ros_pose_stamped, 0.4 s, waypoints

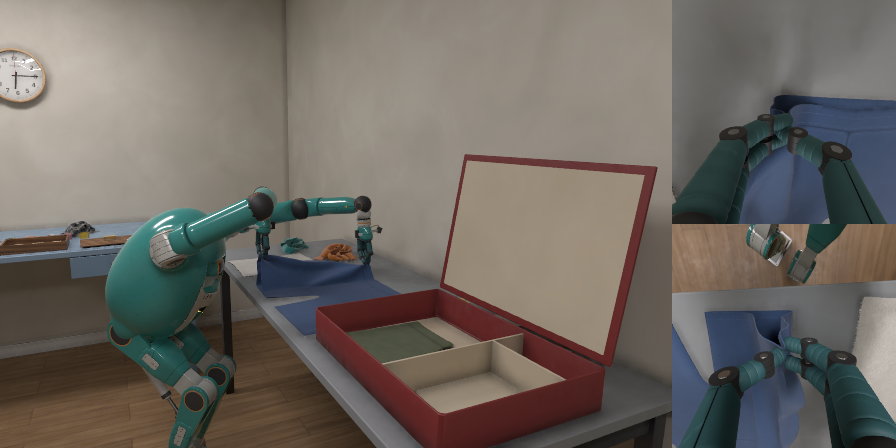R 302 119 130, -1 0 -100, -57 82 0, 0, tips 0 -6 142, 12 6 144, -12 6 144. L 686 294 82, 7 4 -100, 57 -82 1, 0, tips 0 -1 141, 12 1 143, -12 -1 144. Base. Camera 915 -1689 608, -17 97 -18, 98 18 0
right_pose: {position: {x: 0.3022, y: 0.1186, z: 0.1303}, orientation: {x: 0.299, y: -0.954, z: -0.001, w: 0.003}}
right_gripper: {position: 0.0000}
right_thumb: {thumb_x: 0.0000, thumb_y: -0.0057, thumb_z: 0.1419}
right_index: {index_x: 0.0115, index_y: 0.0061, index_z: 0.1440}
right_middle: {middle_x: -0.0115, middle_y: 0.0061, middle_z: 0.1438}
left_pose: {position: {x: 0.6863, y: 0.2942, z: 0.0823}, orientation: {x: -0.954, y: -0.298, z: -0.040, w: 0.007}}
left_gripper: {position: 0.0000}
left_thumb: {thumb_x: 0.0000, thumb_y: -0.0007, thumb_z: 0.1411}
left_index: {index_x: 0.0115, index_y: 0.0012, index_z: 0.1427}
left_middle: {middle_x: -0.0115, middle_y: -0.0009, middle_z: 0.1440}
base: {forward: 0.0000, left: 0.0000, turn_left: 0.000}

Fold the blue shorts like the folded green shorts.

right_pose: {position: {x: 0.3029, y: 0.1176, z: 0.1303}, orientation: {x: 0.299, y: -0.954, z: 0.000, w: -0.002}}
right_thumb: {thumb_x: 0.0000, thumb_y: 0.0127, thumb_z: 0.1311}
right_index: {index_x: 0.0115, index_y: -0.0087, index_z: 0.1369}
right_middle: {middle_x: -0.0115, middle_y: -0.0080, middle_z: 0.1370}
left_pose: {position: {x: 0.6871, y: 0.2932, z: 0.0822}, orientation: {x: -0.954, y: -0.298, z: -0.036, w: 0.011}}
left_thumb: {thumb_x: 0.0000, thumb_y: -0.0165, thumb_z: 0.1309}
left_index: {index_x: 0.0115, index_y: 0.0130, index_z: 0.1360}
left_middle: {middle_x: -0.0115, middle_y: 0.0139, middle_z: 0.1358}
base: {forward: 0.0235, left: -0.0339, turn_left: 0.000}
